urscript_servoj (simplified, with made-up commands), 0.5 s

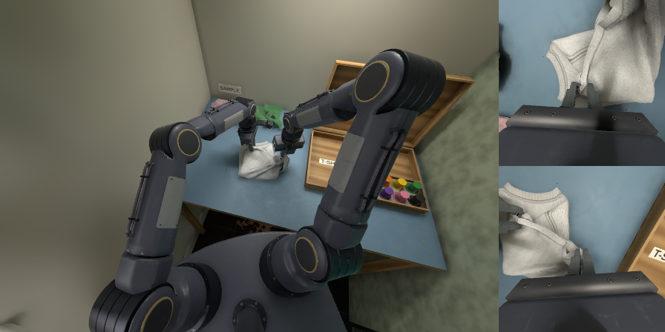R joints 2 31 -9 108 -28 32 17, 464 -284 61, 14 -1 -99, -10 -100 0, 3. L joints -28 80 13 44 -24 66 -77, 554 -171 41, -3 -14 -99, -87 49 -5, 20. Torso joints 465. Base. Head -15 57. Camera 41 -20 706, 52 -14 -84, -26 -97 0
right: servoj([0.0431, 0.5454, -0.1648, 1.8935, -0.4803, 0.5518, 0.2909])
right: rq_move(248)
left: servoj([-0.4913, 1.3939, 0.2216, 0.7713, -0.4183, 1.1488, -1.3376])
left: rq_move(209)
set_torso([0.465])
set_base([0.000, 0.000, 0.0000])
set_head([-0.2613, 0.9951])

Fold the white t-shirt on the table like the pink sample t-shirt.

right: servoj([0.0434, 0.5454, -0.1645, 1.8935, -0.4805, 0.5520, 0.2898])
right: rq_move(252)
left: servoj([-0.4892, 1.3744, 0.2182, 0.8155, -0.4218, 1.1226, -1.3270])
left: rq_move(245)
set_base([0.000, 0.000, -0.0001])
set_head([-0.2586, 0.9951])
